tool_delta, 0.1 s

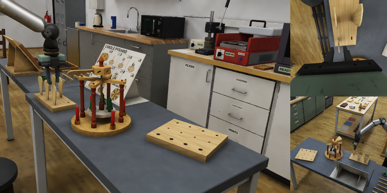R -414 347 1236, 0 100 0, 78 0 63, 30. Base. Camera 494, 2 31 95, 100 -5 0

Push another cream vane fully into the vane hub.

R500500507500500500500 B500500500
